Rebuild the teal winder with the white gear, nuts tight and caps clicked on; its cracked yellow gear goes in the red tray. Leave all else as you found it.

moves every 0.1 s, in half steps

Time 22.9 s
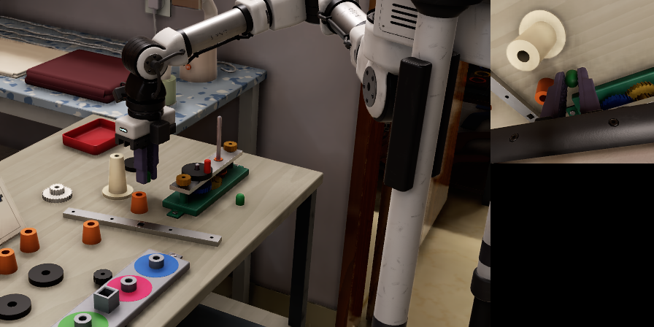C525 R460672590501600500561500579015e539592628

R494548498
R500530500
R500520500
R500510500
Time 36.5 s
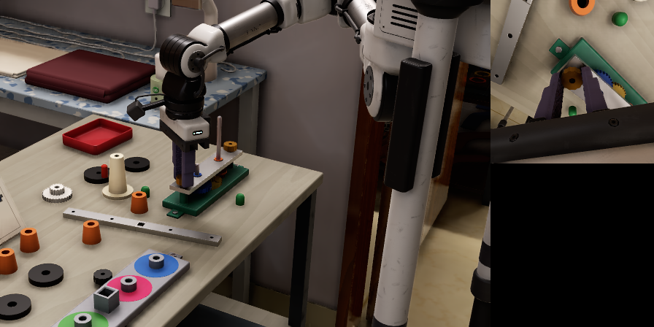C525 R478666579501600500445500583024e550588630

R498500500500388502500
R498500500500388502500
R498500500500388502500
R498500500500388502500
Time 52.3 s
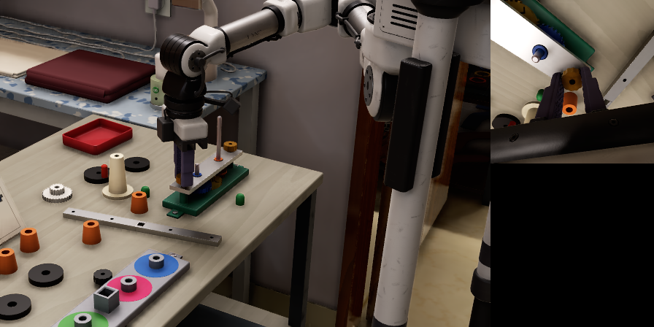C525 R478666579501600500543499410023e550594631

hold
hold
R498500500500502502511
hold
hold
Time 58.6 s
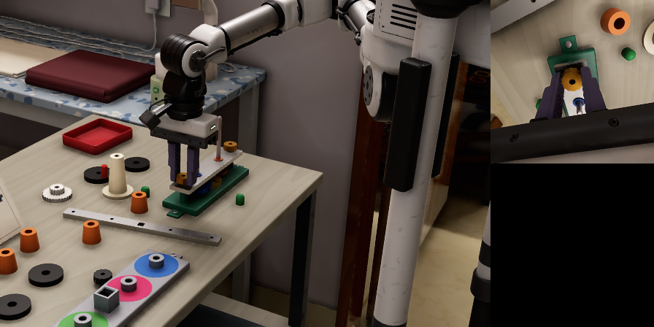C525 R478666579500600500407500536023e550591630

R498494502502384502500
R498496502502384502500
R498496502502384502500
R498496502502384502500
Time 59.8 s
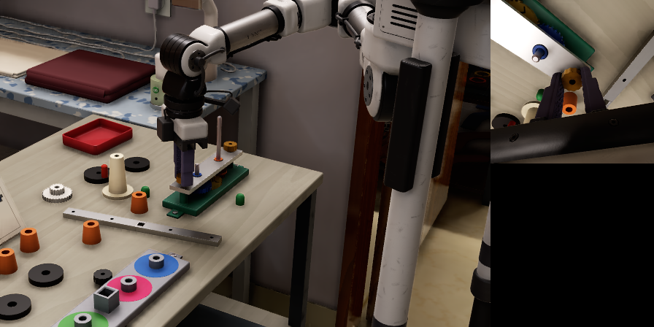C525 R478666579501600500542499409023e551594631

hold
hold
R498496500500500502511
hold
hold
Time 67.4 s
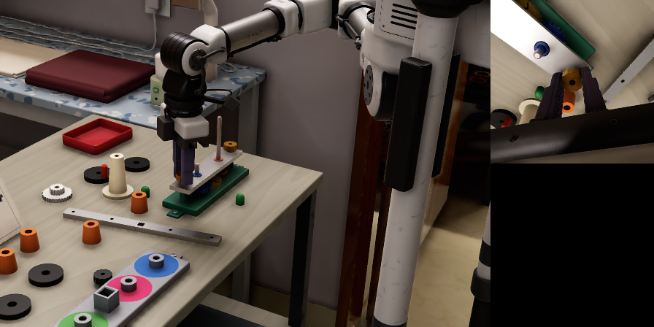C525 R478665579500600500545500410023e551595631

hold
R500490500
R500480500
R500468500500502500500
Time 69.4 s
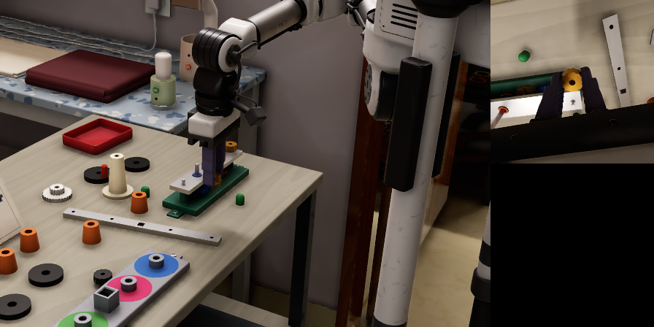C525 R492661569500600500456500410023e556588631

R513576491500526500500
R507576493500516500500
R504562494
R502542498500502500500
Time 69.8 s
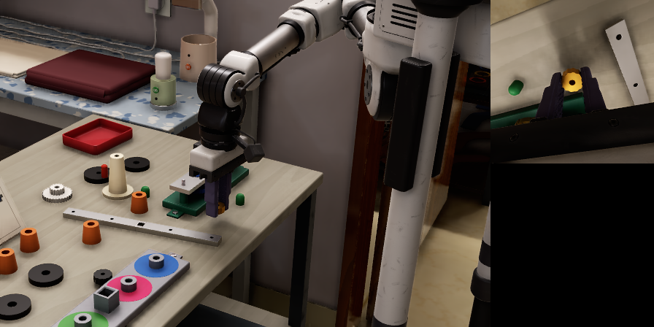C525 R493676567500600500445500416023e553595631

R500526500
hold
R500502500
hold
hold
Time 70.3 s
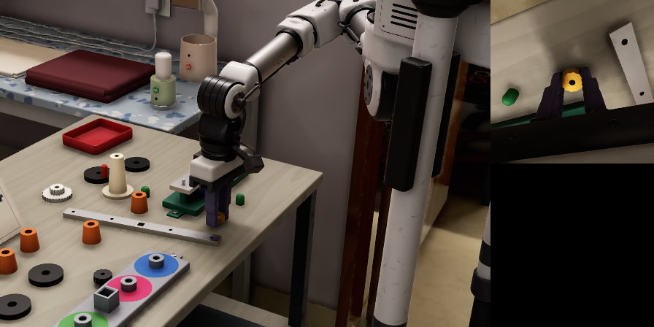C525 R494680567500600500445500417023e553597632

R500500500500500500515
hold
hold
hold
hold
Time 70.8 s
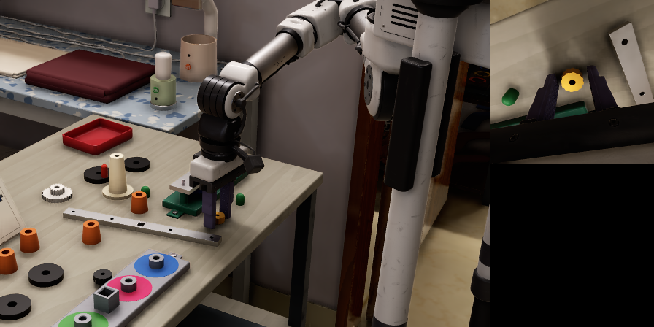C525 R494680567500600500445500417038e553597632

hold
R500488500
R500474500
R500452506500504500500e518480501
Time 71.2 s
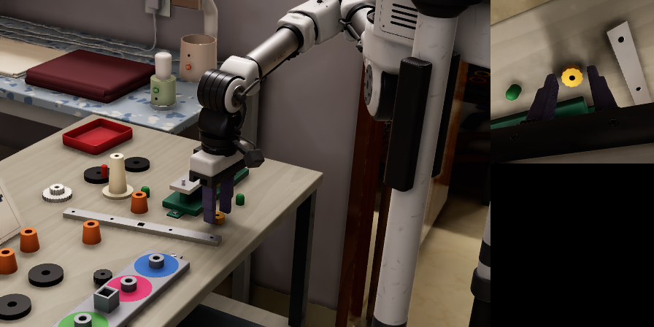C525 R494676567500600500445500417038e553596631

R501434514500508500500
R504418528500514500500
R505410540500520500500
R504406552500528500500
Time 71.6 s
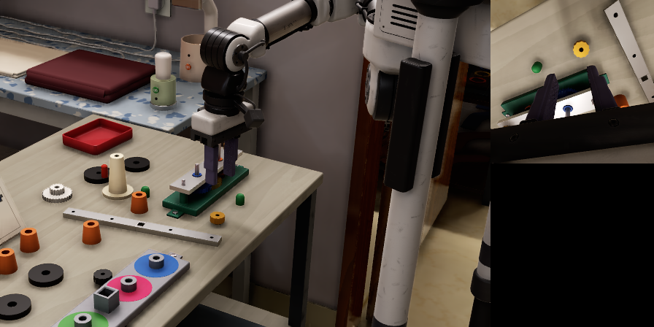C525 R494658574500600500435500424038e562588631

R505408558500532500500
R505418564500534500500
R505432564500534498500
R505454564500534498500
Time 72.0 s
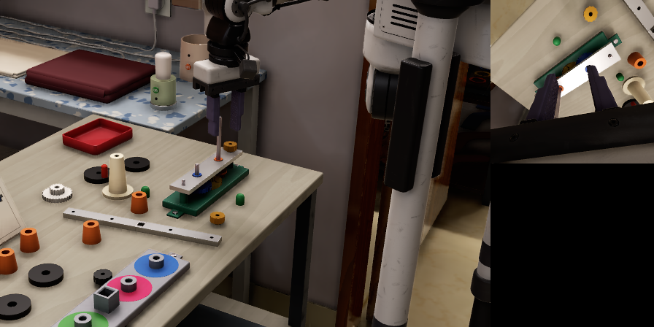C525 R495643585500600499421499439038e575580628

R505474562500534500500
R505488562502534500500
R505496562502534500500
R505500562500534500500
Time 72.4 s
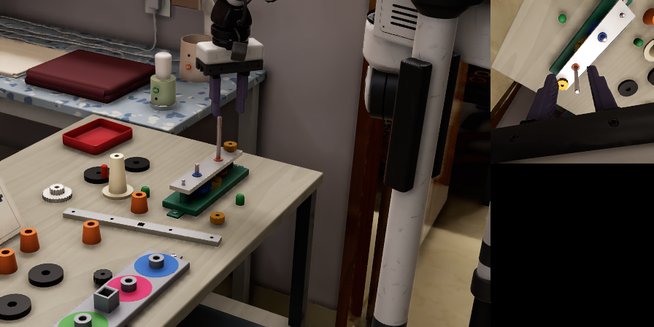C525 R497640599500600500407500463038e583578626

R505500562500534500500
R505500562500534500500
R505502560500534500500
R504512554500530500500
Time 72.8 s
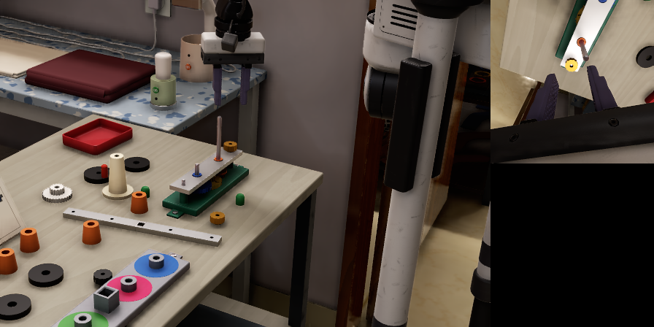C525 R498640610500600499401500484038e587578625

R504524544500524500500
R502546530500516500500
R501564516502510500500
R498576506
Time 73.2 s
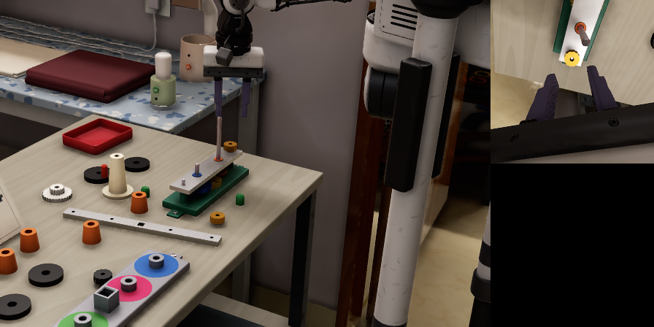C525 R498651618500600500400500498038e588582626

R498578500
R500566498
R500550498
R500532500
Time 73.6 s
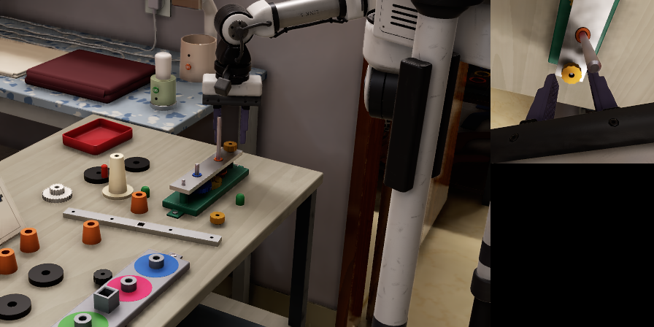C525 R498664617500600500400500498038e587588628

R500522500498508502500
R500512500498544500500
R500504500500586500500
R500500500500608500500
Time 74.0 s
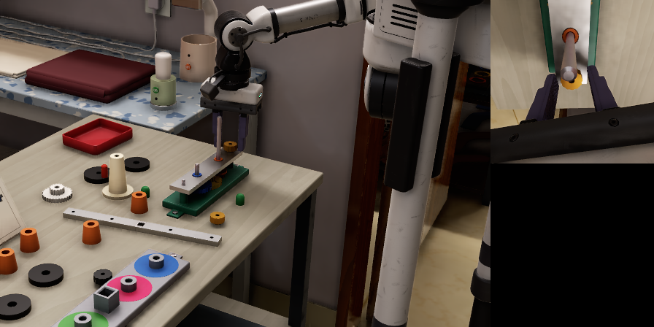C525 R498666617500600500407500538038e587589628

R500500500500612500500
R500500500498612500500
R500500500500612500500
R500498500500612500500
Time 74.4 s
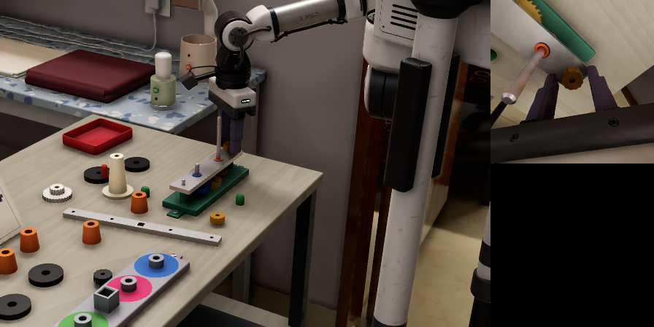C525 R498666618500600500463500593038e586587628

R500498500500612500500
R500500500498614500500
R500500500498614500500
R500500500500612500500
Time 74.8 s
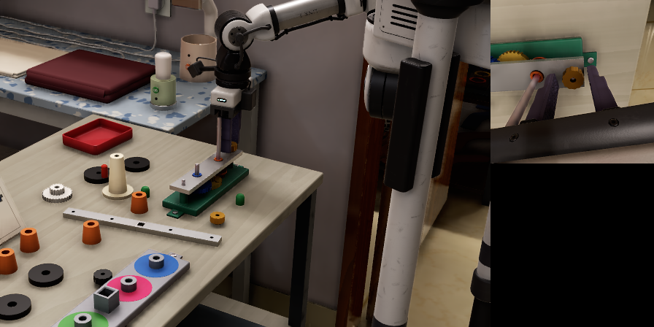C525 R498666618500600500542500591038e586584627

R500500500500612500500
R500500500500612500500e498492498
R500500500500612500500
R500500498498612500500
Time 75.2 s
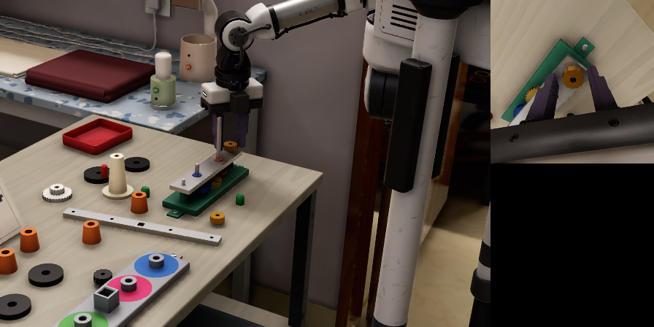C525 R498666618500600500591500542038e585581627

R500500498498612500500
R500500500500612500500
R500500500500612500500
R500500500498614500500
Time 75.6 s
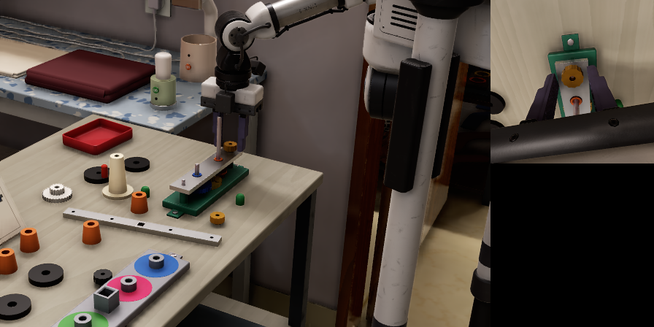C525 R498666617499600500589500454038e584577626

R500500500498606498500
R500500500500568498500
R500502500500526500500
hold
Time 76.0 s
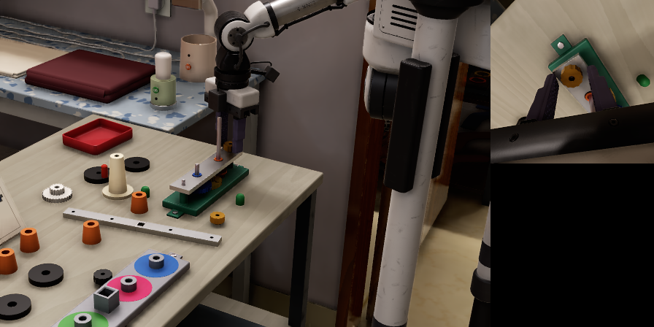C525 R498666617500600500563500422038e583574625

hold
R502498502
R502498502500500500462
hold
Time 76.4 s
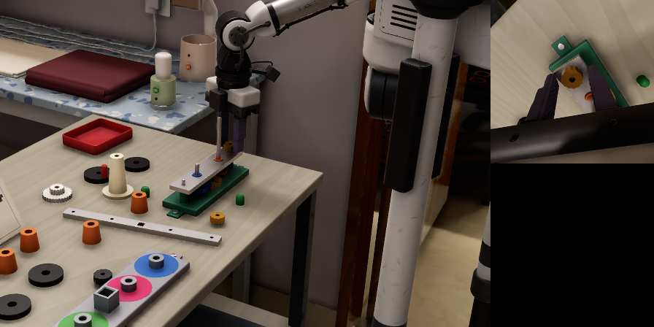C525 R499666618500600500563500422038e583575625

hold
hold
hold
hold
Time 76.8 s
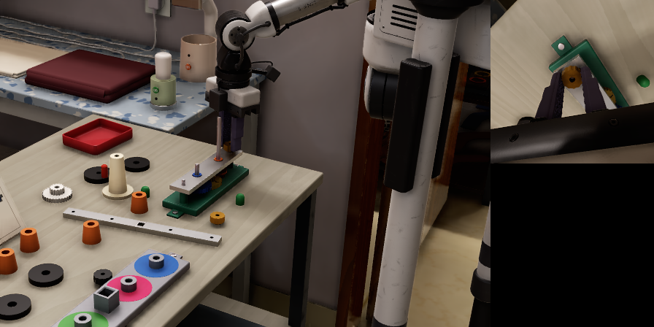C525 R499666618500600500563500422023e583575625

R500500500500492500500
R500500500500454500500
R500500500502412500500
R500500500502388500500
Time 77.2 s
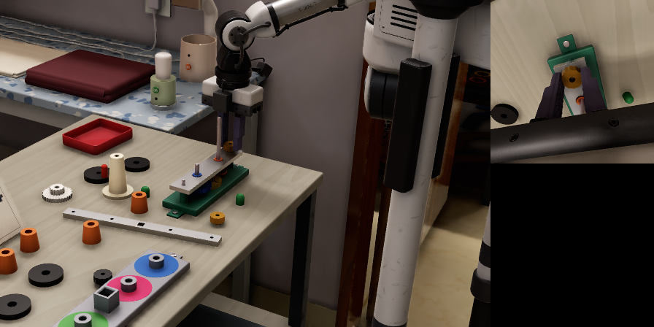C525 R499666618500600500589500455023e584576625

R500500500502384500500
R500500502500384500500e509528507
R500500502500384500500
R500500502502384502500
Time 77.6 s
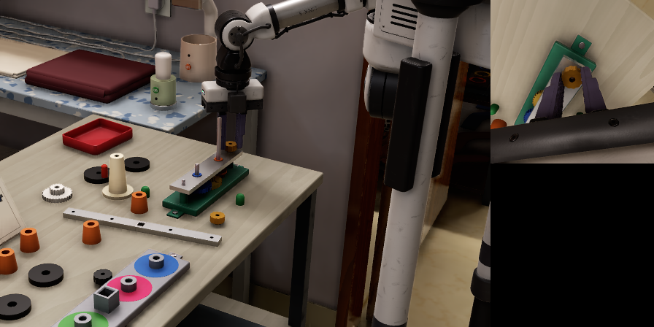C525 R499666618500600499593500536023e585581627

R500500502502384502500
R500500502502384500500
R500500502500384500500
R500500502500384500500
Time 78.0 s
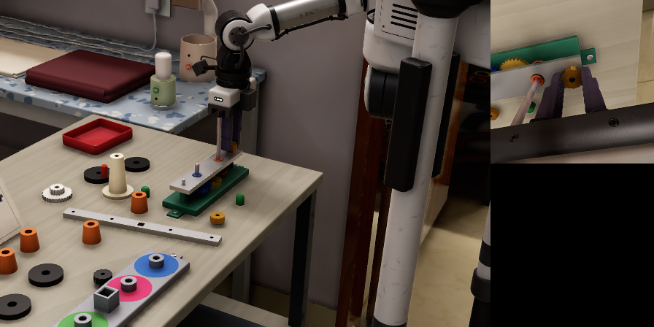C525 R499666618500600500536500593023e586584627

R500500502502384500500
R500500502502384502500
R500500502502384502500
R498500502502384500500
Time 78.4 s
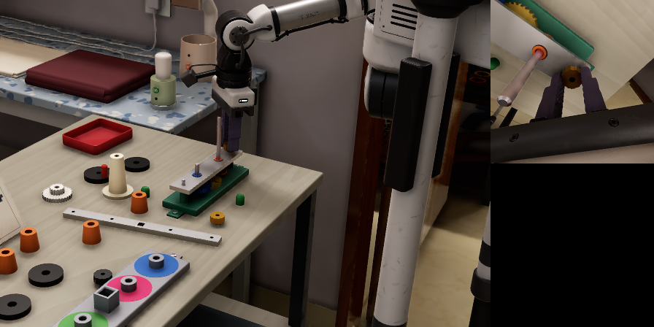C525 R499666618500600499455500589023e587586628

R498500502502384500500e500514502
R498500502502384500500
R500500502502384500500
R500500502502384502500
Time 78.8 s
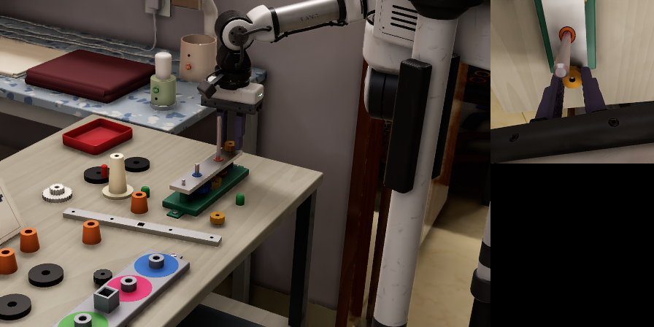C525 R499666618500600499404501527023e587589628

R500500502502384502500
R498500502502384502500
R498500502502384500500
R500500502502384500500
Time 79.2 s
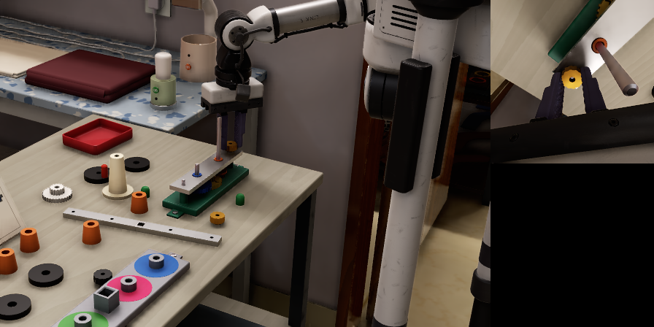C525 R499666618500600499410500456023e587591628

R500500502502384502500
R500500502502384502500e506516502
R500500502502390500500
R500500502502430500500
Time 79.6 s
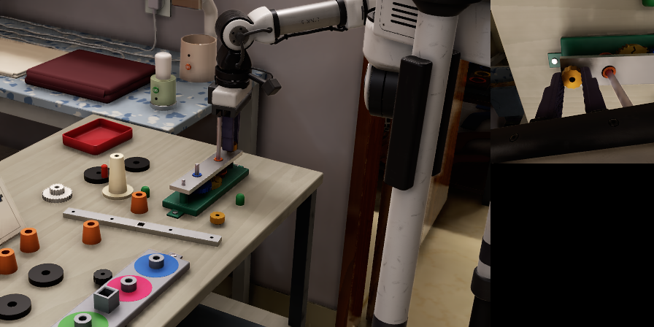C525 R499666618500600499478499403023e588593628

R500500502502472500500
hold
hold
R500500502502502500511
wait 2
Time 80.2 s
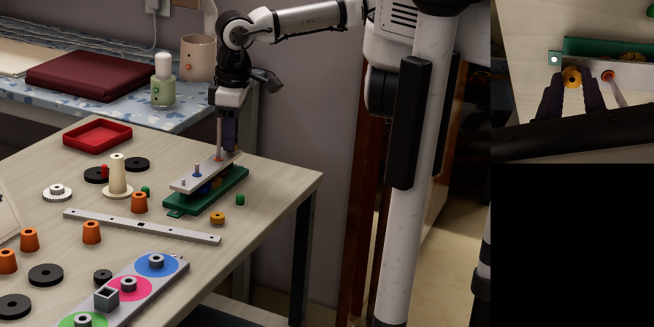C525 R499666618500600499483499401023e588593628

hold
R500500500500500500500
hold
R500500500500508500500
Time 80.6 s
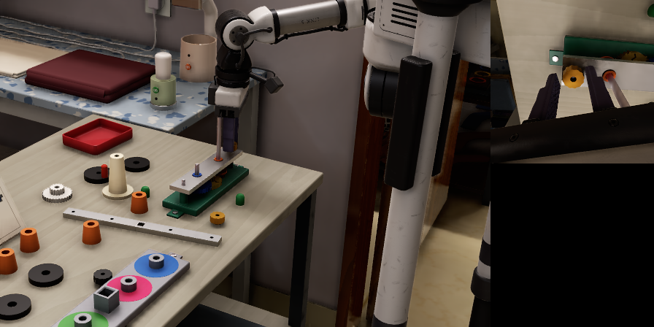C525 R499665618500600500482500402034e588593628

R500500500500546500500
R500500500500588500500
R500500498500612500500
R500500498500616500500
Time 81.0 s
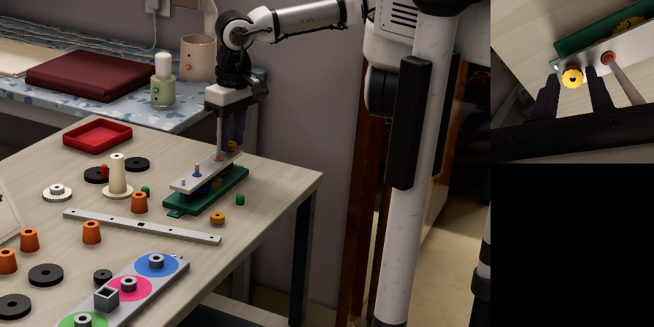C525 R499666618500600500428500431034e587592628

R500500500498616500500
R500500500498616500500
R500500500500616500500
R500500500500616500500
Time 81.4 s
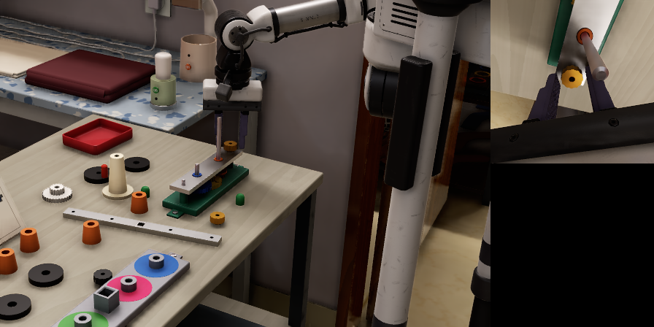C525 R499666618500600500400500507034e587590628

R500500500500616500500
R500500500498616502500
R500500500500616502500
R500500500500616500500
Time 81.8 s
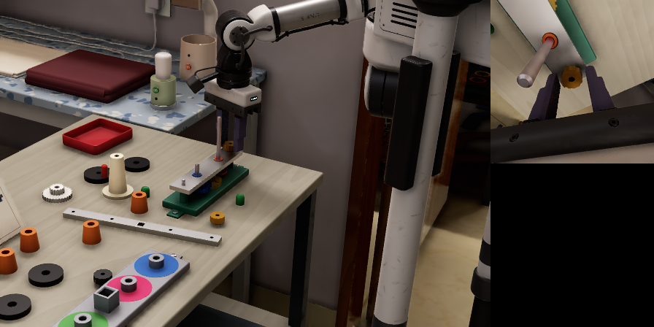C525 R499666618500600500430500572034e587588628

R500500500498616500500
R500500500498616500500
R500500500500616500500
R500500500500616500500
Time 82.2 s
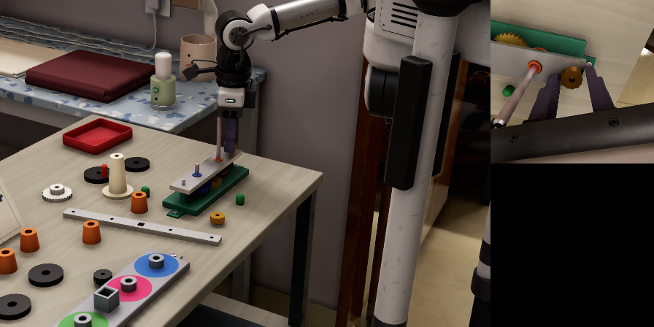C525 R499666618500600500517500599034e586585628

R500500500500616500500
R500500500498616500500
R500500500498616500500
R500502500500616500500
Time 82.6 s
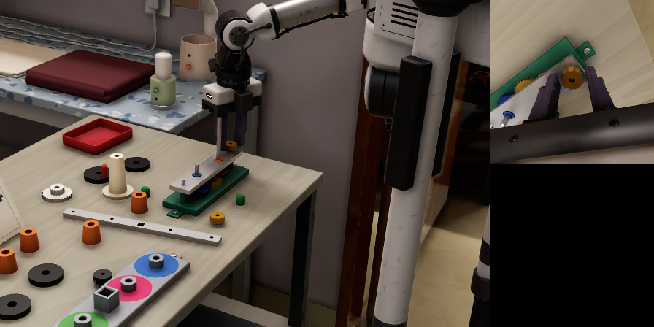C525 R499666618500600500584500554034e585582627

R500500500500616500500
R500500498500616500500
R500500500498616500500e496490496
R500500500498614500500
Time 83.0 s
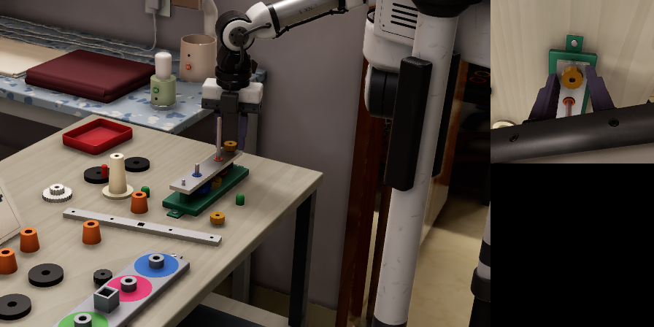C525 R499666618500600500599500484034e584578626

R500500500500616500500
R500500498500608498500
R500500500500570500500
hold
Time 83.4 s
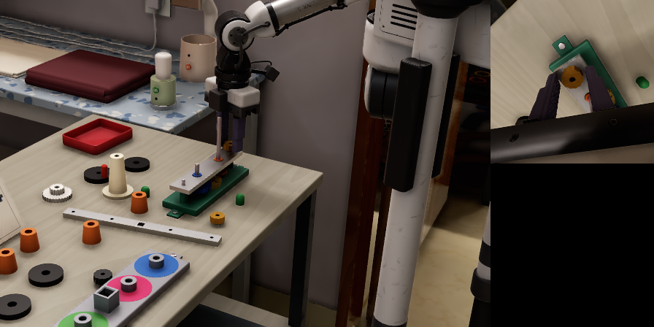C525 R498666618500600500563500423034e583575625

R502500500500504500500
R500500500500500500466
hold
hold
hold
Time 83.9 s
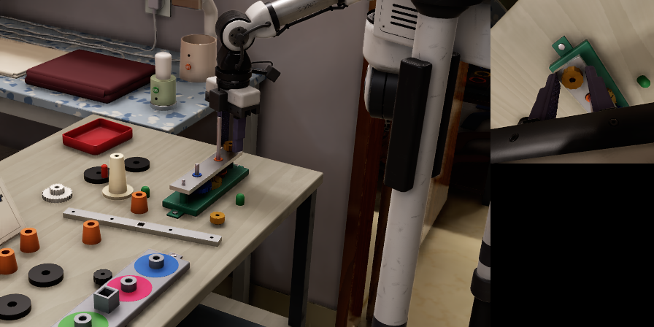C525 R499666618500600500563500422031e583575625

hold
hold
R500500500500492500500
R500500500500456500500
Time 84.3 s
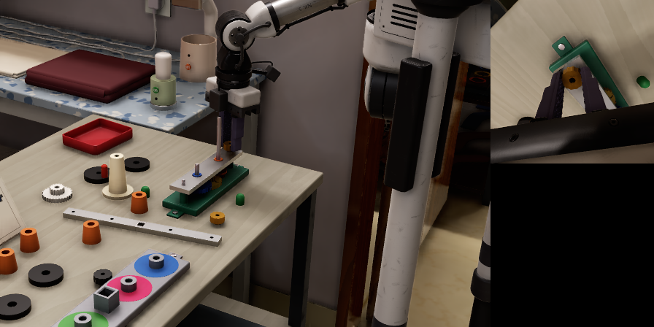C525 R499666618500600500563500423023e583575625

R500500500500416500500
R500500500500394500500
R500500500500390500500
R500500500500390500500e506524506
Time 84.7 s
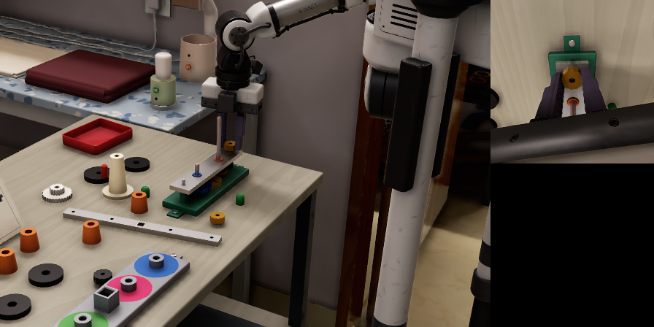C525 R499666618500600500598500481023e584578626

R500500500500390500500
R500500500502390500500
R500500500502388500500
R500500500500388500500
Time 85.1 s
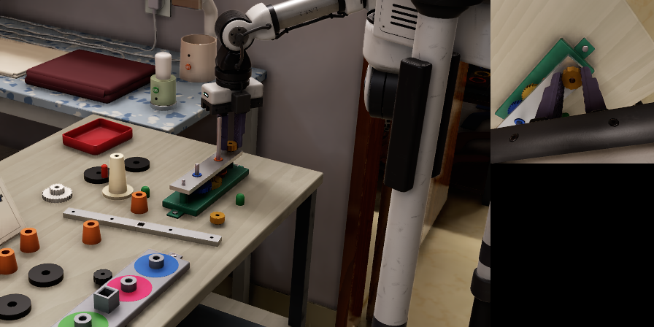C525 R499666618500600500582500557023e585582627

R500500500500390500500
R500500500500390500500
R500500500500390500500
R500500502500390500500
